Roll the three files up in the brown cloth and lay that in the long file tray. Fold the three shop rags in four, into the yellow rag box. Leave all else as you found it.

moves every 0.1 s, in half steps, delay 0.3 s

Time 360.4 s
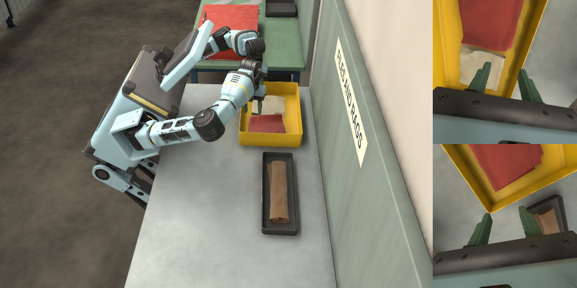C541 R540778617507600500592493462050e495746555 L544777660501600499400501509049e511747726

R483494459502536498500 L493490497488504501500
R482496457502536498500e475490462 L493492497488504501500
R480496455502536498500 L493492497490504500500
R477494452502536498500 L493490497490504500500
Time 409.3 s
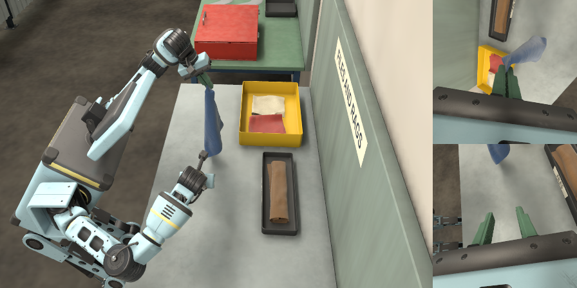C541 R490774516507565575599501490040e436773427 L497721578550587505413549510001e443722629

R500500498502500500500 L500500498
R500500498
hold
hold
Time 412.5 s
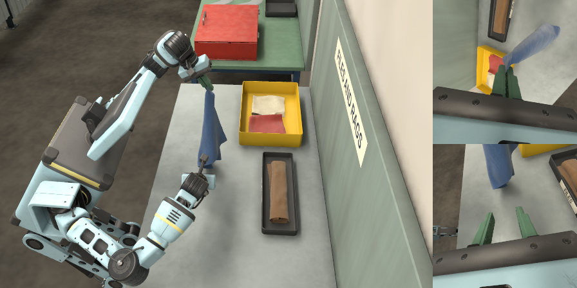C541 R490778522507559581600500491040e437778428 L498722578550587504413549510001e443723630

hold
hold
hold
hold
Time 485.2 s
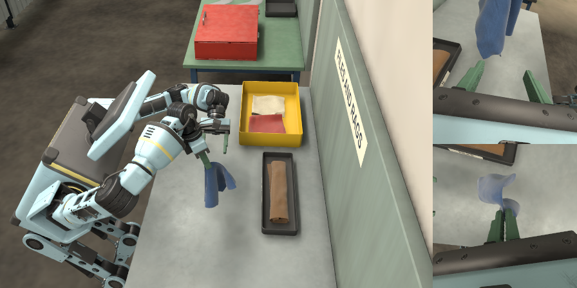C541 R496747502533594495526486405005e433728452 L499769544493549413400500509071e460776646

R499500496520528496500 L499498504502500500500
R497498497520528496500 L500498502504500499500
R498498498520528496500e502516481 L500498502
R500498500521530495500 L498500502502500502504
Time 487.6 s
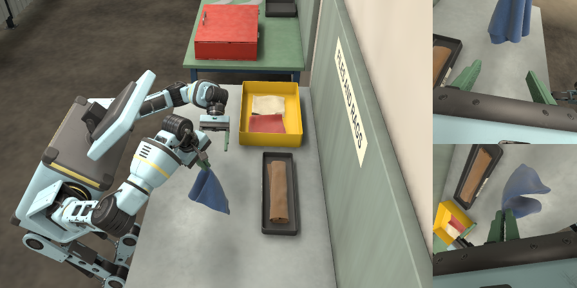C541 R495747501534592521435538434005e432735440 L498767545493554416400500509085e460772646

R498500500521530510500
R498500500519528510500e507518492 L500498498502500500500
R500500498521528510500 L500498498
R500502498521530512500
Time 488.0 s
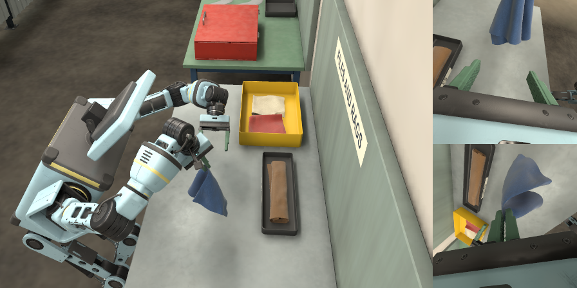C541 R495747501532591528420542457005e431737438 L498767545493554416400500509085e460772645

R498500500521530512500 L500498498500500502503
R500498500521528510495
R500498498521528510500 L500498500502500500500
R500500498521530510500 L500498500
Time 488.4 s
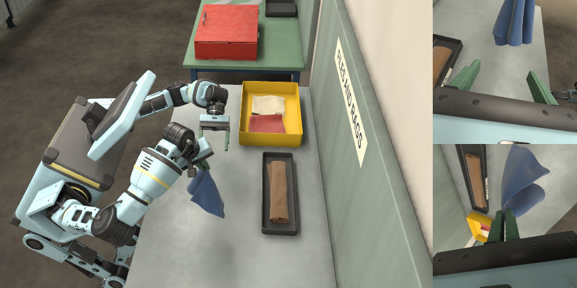C541 R494747501531588535410539482005e431740436 L498766544493555417400500509088e460772645

R500500500521530510500 L500498498
R502500500521528510500 L500498498
R502500500519526510500
R500500498511516506500 L502498500
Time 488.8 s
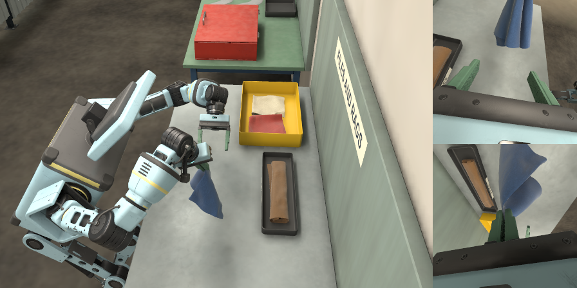C541 R494747500534585541406533509004e430742432 L498766544493556417400500509088e460771644

hold
R500498500500502500500
hold
hold
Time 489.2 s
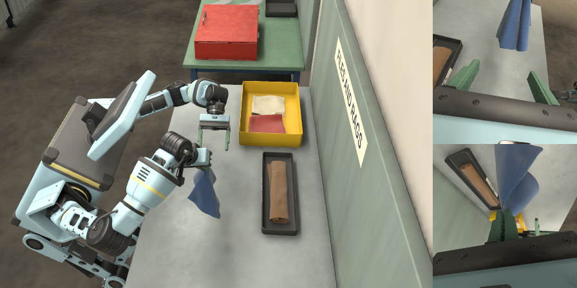C541 R495747500535582545407527523004e429743430 L499765544493556417400500509088e460771644

hold
hold
hold
hold
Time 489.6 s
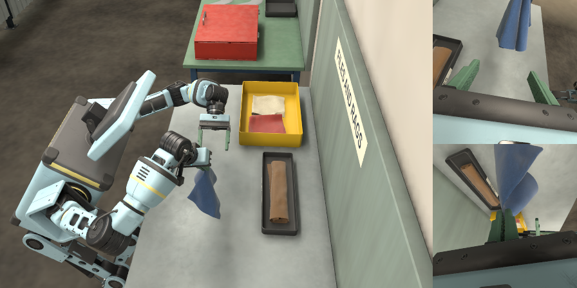C541 R495747500535582544407527524004e429743431 L498765544493556417400500509088e460771644

hold
hold
hold
hold
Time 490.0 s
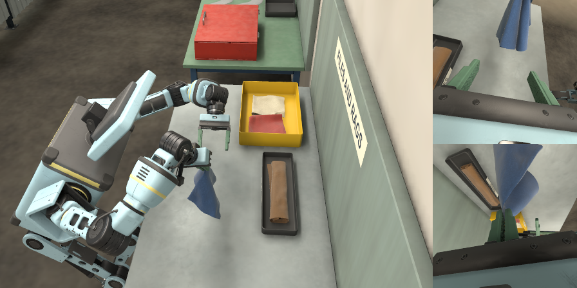C541 R495747500535582544407527524004e429743431 L498765544493556417400500509088e460771644

hold
hold
hold
hold
hold
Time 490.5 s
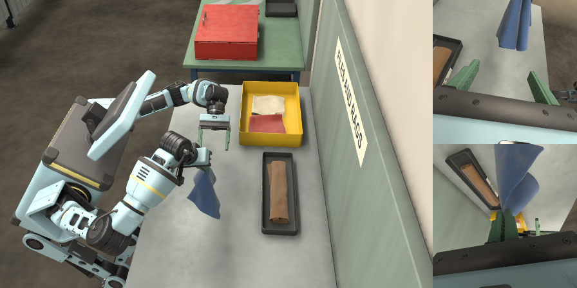C541 R495747500535582544407527524004e429743431 L498766544493556417400500509088e460771644

L498500498500500500504
L491502486500494500500
L483502471500488500500e497484503
L482502465500486500500
L482502465500488500505
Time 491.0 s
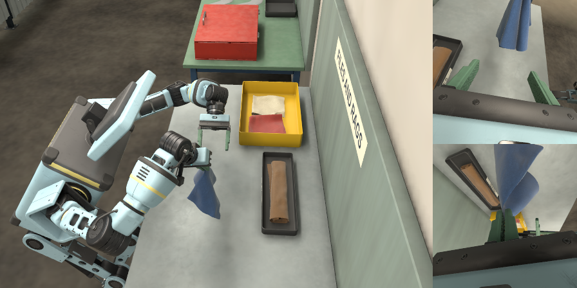C541 R495747500535582544407527524004e429743431 L498766543493555417400500508092e460771644

L480506465500488500500
L480502465500486500500
L481502467500486500500
L483502469500488500500
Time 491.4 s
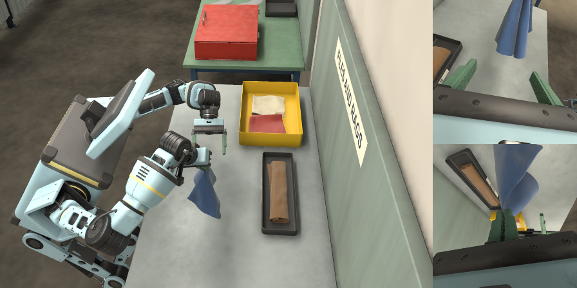C541 R495747500535582544407527524004e428742430 L494766536501556417400500498097e460768644

L489502480500492500500
L496502493500498500503
L500500500500500500500
hold
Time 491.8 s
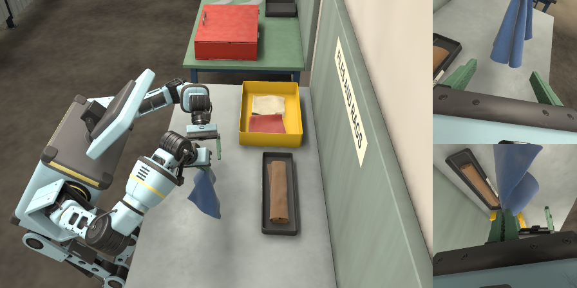C541 R495747500535582544407527524004e428742430 L490767529510555417401500488097e460765642

hold
hold
hold
hold
hold
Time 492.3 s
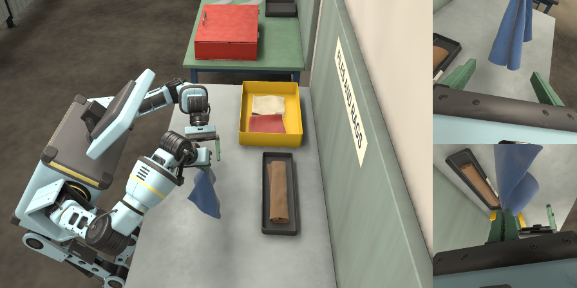C541 R495747500535582544407527524004e428742430 L490767529510556417401500488100e460765642

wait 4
R496486501 L513514503496508499486
R492474502 L528526504490518500473
R490470502 L531532503488522501500
R492472502 L529528500487522499475
R492476500 L528524498487520499500
R494482499 L526522496488520501494
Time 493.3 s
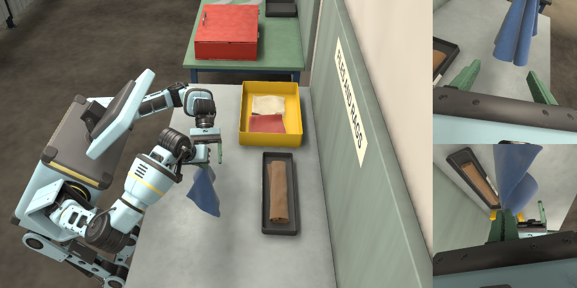C541 R493742501535582544407527524004e428740431 L495771529501551414400500499073e462773641

R496486499 L525518492486520503500
R498488500 L523516485482520504494
R498490500 L522514477482520504500
R498492500 L522512471483520506494
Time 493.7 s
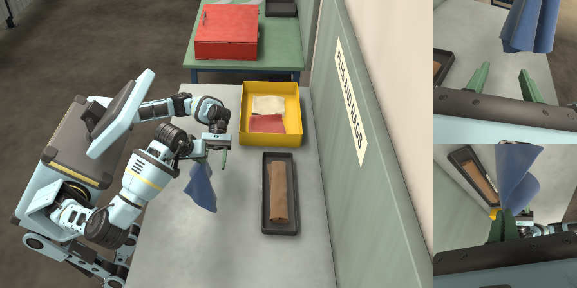C541 R492738500535582544407527524004e428738432 L500776528486542410401499515054e464783635

R498492500 L520510461483518506500
R498492500 L519510455483518506494
R498494498 L517508449482520504500e509500410
R498496498 L515508446482518504494e508488404
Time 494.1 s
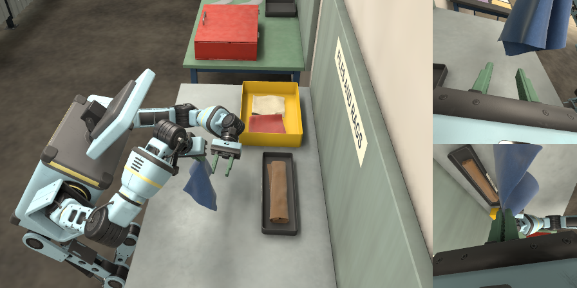C541 R491736501535582544407527524004e428737433 L505779522471528409405498530042e467789621

R498496498 L510504453487514505500
L508502463491510504500
L508500472492508502500
L508500472494506501500
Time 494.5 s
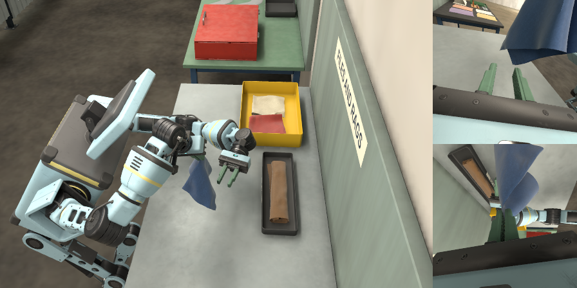C541 R491735500535582544407527524004e428737434 L508780511457516411410499543030e468788601

R500500500 L503502477496504501500
L499500488498502500500
hold
hold
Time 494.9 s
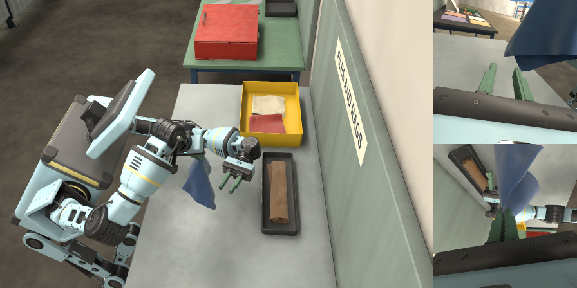C541 R491735500535582544407527524004e428737434 L509780505452511413412500548030e466782586

L502500502500500500500
hold
hold
hold
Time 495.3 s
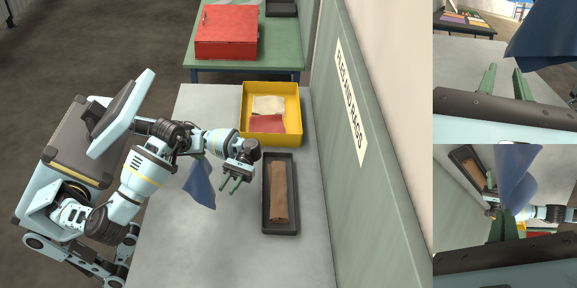C541 R491735501535582544407527524004e428737434 L509781505452511413412500548030e465781585

hold
hold
hold
hold
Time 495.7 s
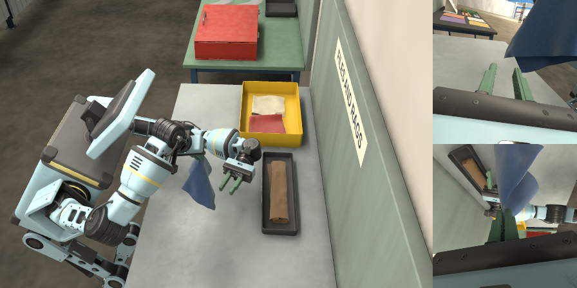C541 R491735501535582544407527524004e428737434 L509780505452511413412500548030e465780585

hold
hold
hold
hold
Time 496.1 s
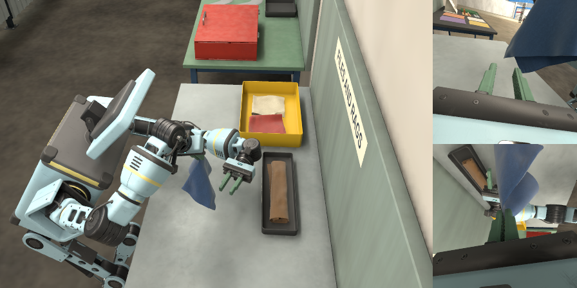C541 R491735501535582544407527524004e428737434 L509780505452511413412500548030e465780585

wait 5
L493502485
L484504473500500500497
L481506467
L483506471
L483506471
L483504471500500500497
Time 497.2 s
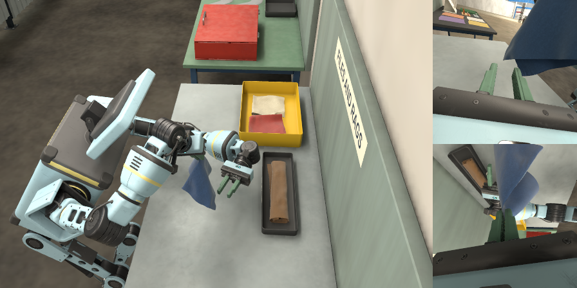C541 R491735501535582544407527524004e428737434 L506781500452511413412500548027e465783585

L486504472
L486504472
L486504472
L486502474
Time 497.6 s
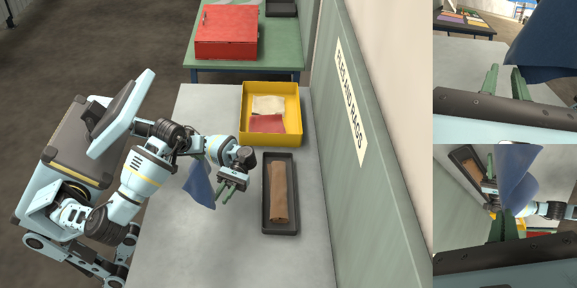C541 R491735501535582544407527524004e428737434 L503782494452511413413500548024e465786584

L486502474
L487502476500500500497
L493502487
L499502496
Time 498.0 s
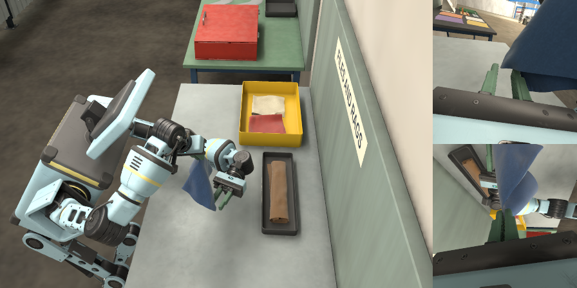C541 R491735501535582544407527524004e428737434 L499783488452511413412500548024e464787581

hold
L500500500
hold
hold
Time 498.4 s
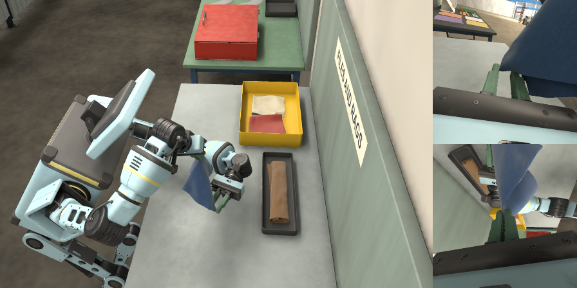C541 R491735501535582544407527524004e428737434 L498783486452511413412500548021e463787580

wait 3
L499500496500500500497
L498500492500500500490
L499500494
hold
hold
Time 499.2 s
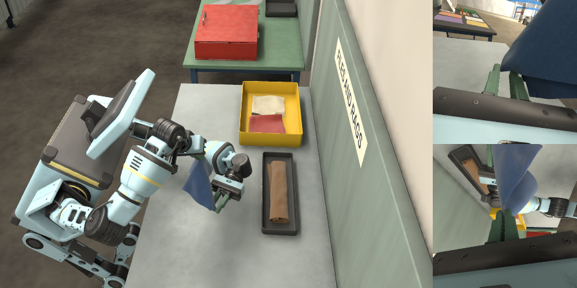C541 R491735501535582544407527524004e428737434 L498783485452511413412500548011e463787579

L500500500500500500496
hold
hold
hold
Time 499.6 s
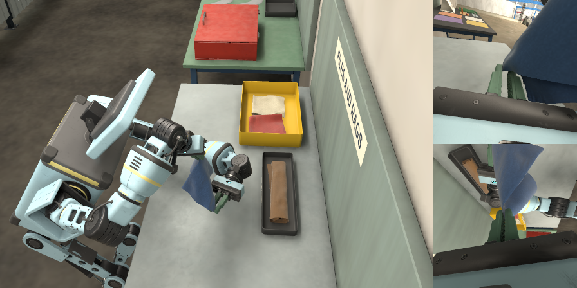C541 R491735501535582544407527524004e428737434 L498783485452511413412500548004e463787579

L500500500500500500495
hold
hold
hold
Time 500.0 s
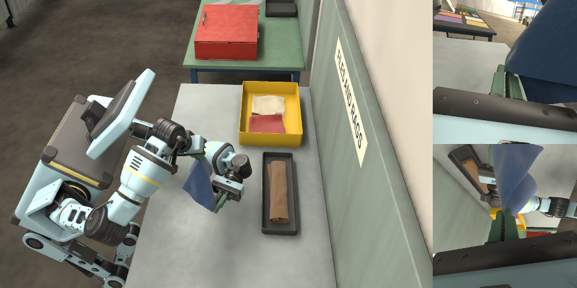C541 R491735501535582544407527524004e428737434 L498783485452511413412500548001e463787579

hold
hold
hold
hold
